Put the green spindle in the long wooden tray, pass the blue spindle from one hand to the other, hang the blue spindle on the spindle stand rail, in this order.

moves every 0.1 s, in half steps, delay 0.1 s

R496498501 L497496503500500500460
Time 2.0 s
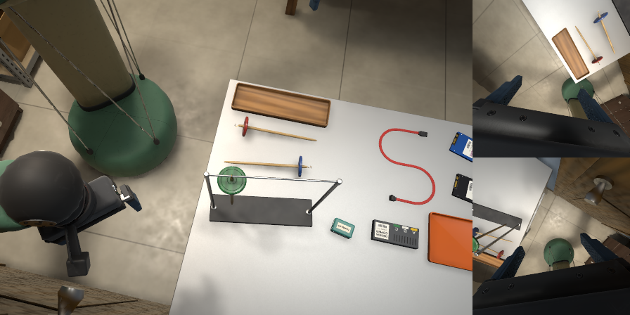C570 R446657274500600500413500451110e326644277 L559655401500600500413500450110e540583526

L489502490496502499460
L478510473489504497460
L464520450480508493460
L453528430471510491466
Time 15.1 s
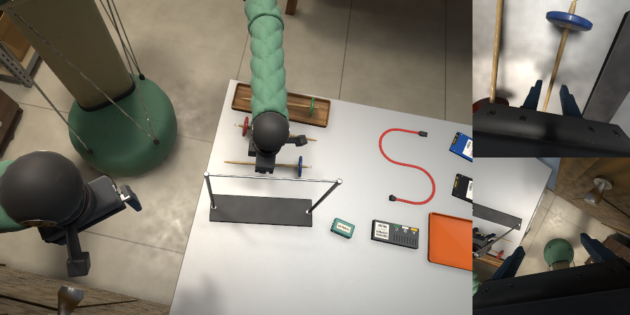C570 R446657274500600500413500451110e327643277 L523738330501600500489500401035e517694456

L498504501
L496500501
hold
L498496501500500500464
L498496501
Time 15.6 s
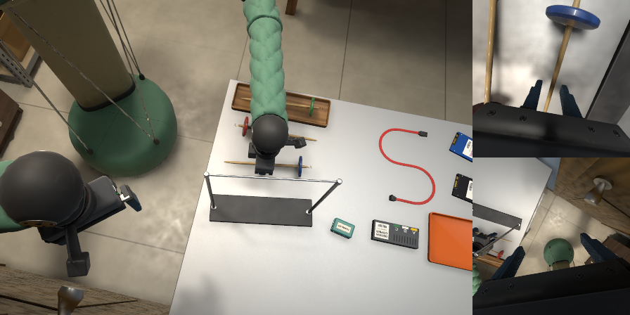C570 R446657274500600500413500451110e327643277 L523740330501600500489500401035e516695457

hold
hold
hold
hold
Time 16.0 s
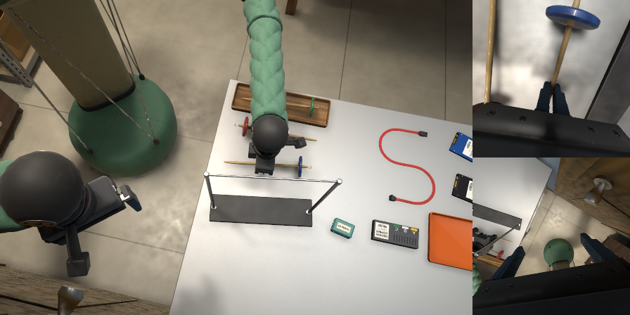C570 R446657274500600500413500451110e327643277 L523740330501600500489500401007e516695457

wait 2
R547494552501500479460e506470490 L498480501
R592490598500500461460e523468492 L498462501
R598480606492498463460e544488501 L499438502493508498500
R579478589485498475460 L501428504486516495500
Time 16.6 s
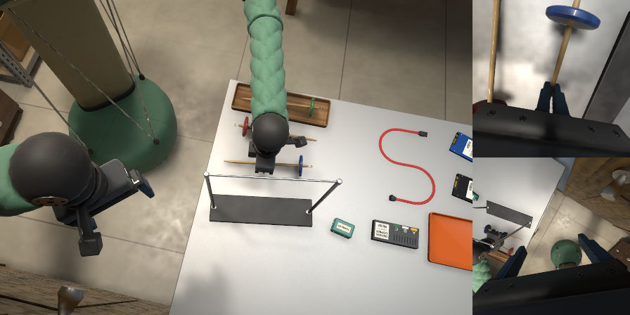C570 R455656283513599500414511451091e328639275 L523737330501600500489500401006e517694457

R570476579478500481466 L503430503480522495500
R565476574477500483500 L501444502478526493500e522476529
R565476574477498483500 L501452502475530492500
R562476571477498483500 L501454502475530492500
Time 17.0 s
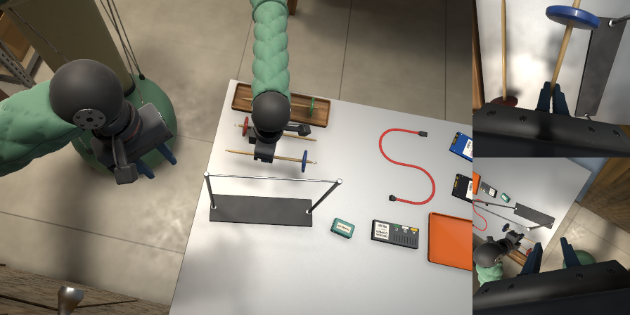C570 R471652300527595487416517448036e340638277 L524724331504599487474488404006e521690463

R562476571477500483500e575496517 L501454502476530494500
R562476571475500484500e578496521 L501454502474530495500
R564476572475498484500e580488522 L501454502474530495500
R567474573475498484500e583484526 L501452504473530493500
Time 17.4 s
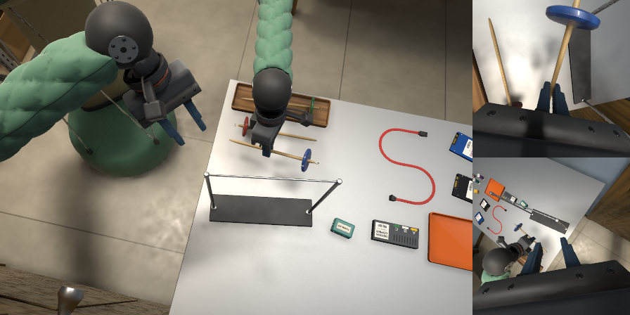C570 R485648314538588471418517445036e355636280 L524715331504595469454474415006e525685472

R564474572475500482500e584484530 L497450503473530493500
R565474574475500482500e584476530 L495450503473530493500
R565474574473498482500e583438524 L494450502473532493500
R561472569475498484500e580408520 L494450502475532492500
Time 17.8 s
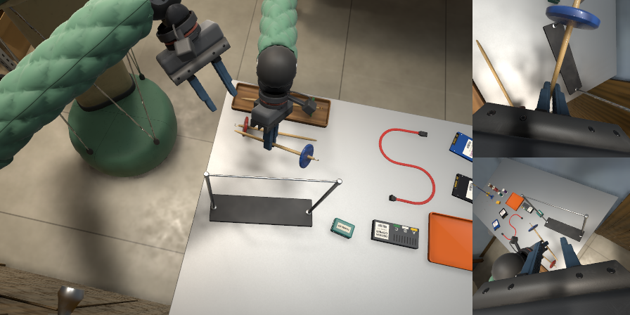C570 R499644329548577457421516442036e372631285 L525706331500587451436463433006e528680482

R545478552480500487500e562410517 L492448502475530492500
R528486534487500491500e541448514 L488450503474530495500
R510490516 L490446501474530495500
L488448501473530493500
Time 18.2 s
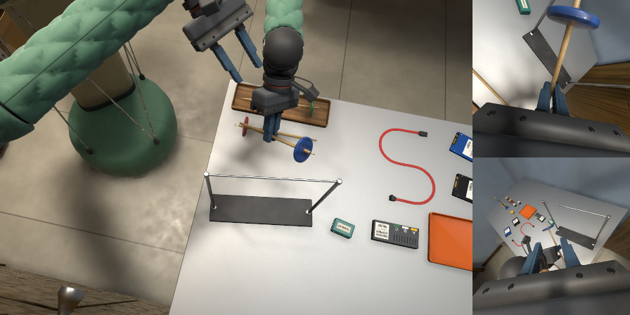C570 R510640340554565446422514439036e384614288 L524696332492577437421456457006e530675490

L488448501475530492500
R496498501 L486448504475530492500
L489446505474530495500
L487448505474532495500
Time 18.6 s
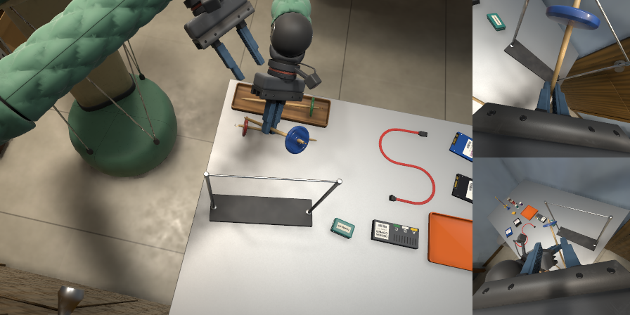C570 R510640341555564446422515439036e385614289 L522686332481566427412455483006e532670496

L485448504474530495500
R496496501 L485446504473530493500
R496496501 L483448505475530492500
L483446505475532492500
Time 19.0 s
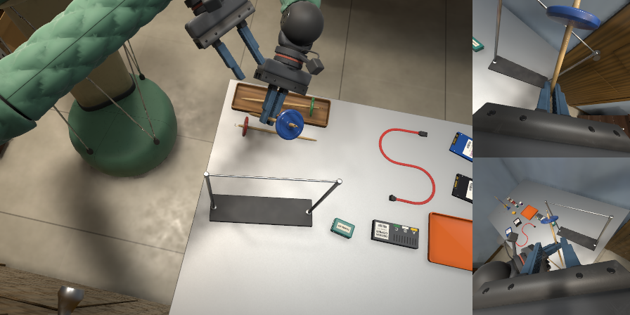C570 R510640341555564446422515439036e385614289 L520676333467553422409459511006e532667500

L483446505474530495500
L483448507474530495500
L481448507473530493500
L483450507477528492500
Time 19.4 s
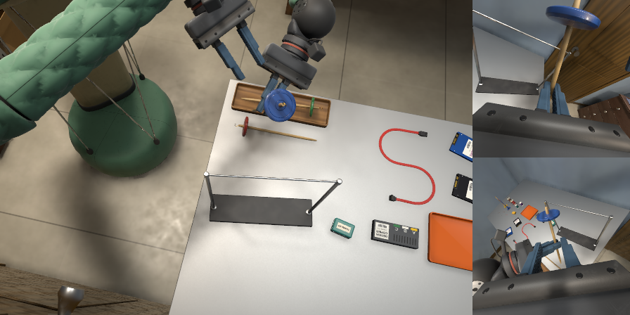C570 R510640341555564446422515439036e385614289 L517665334452541422413468537006e530671499

L485460504482522494500
L489470505487516497500
L492484502
hold
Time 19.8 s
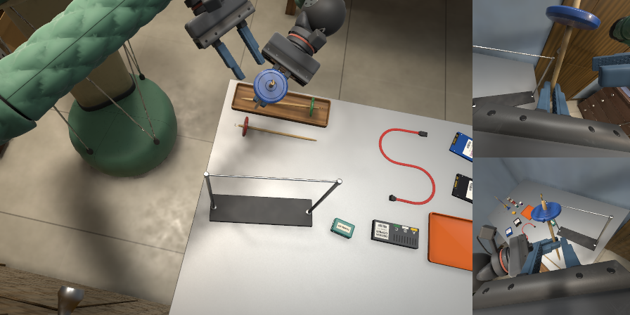C570 R510640341555564446422515439036e385614289 L514658334441533426419478555006e528676495

L498496501
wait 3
R496496501
R494494502
hold
hold
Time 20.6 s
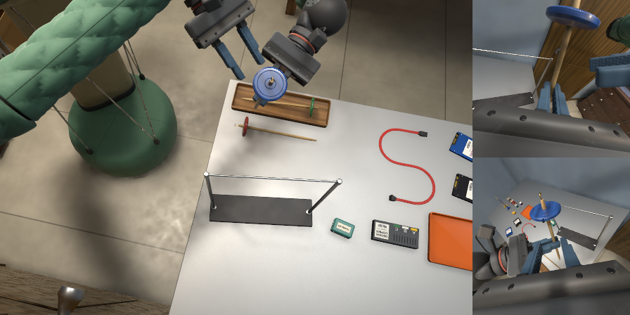C570 R510639341555564446422515439036e385614289 L514657334440532426420478555006e528676494

hold
R506500490
R515504478
R522510467
R524510465499498498500
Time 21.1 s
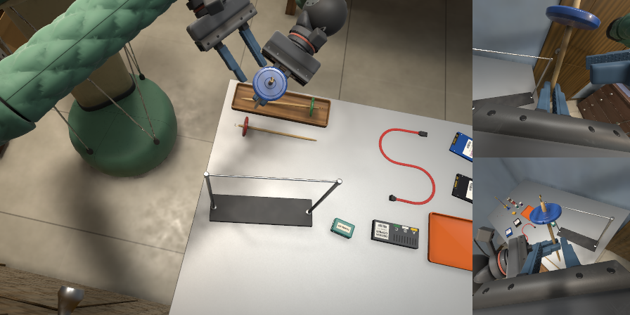C570 R512640339555564446422515439036e385614288 L514657335440532426420478555006e528676494

R524510467
R522508467
R517506477e508510506
R509502485e508510506
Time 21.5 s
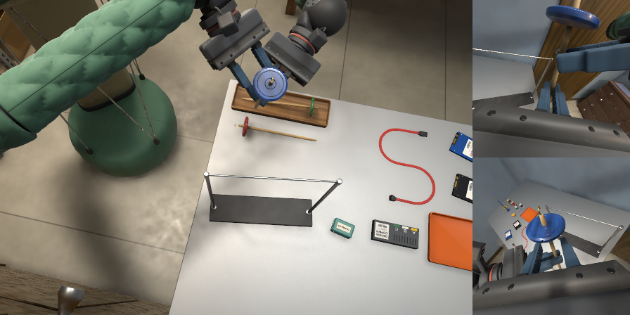C570 R518643332555564447423515438036e384614288 L514657334440532426420478555006e528676494

R503498495e508510506
Re505510505
R496496501
R496498501498500501464
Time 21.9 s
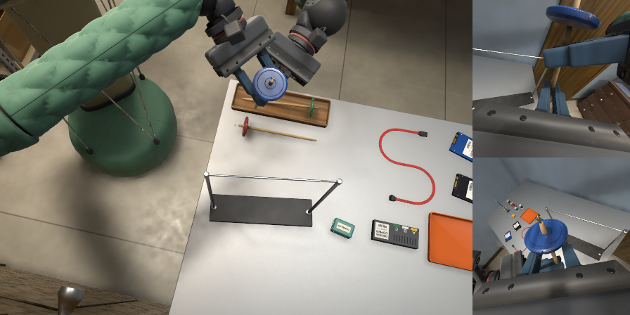C570 R519643330556564447423515438036e384615288 L514657334440532426420478555006e528676494

hold
R496496501
hold
hold
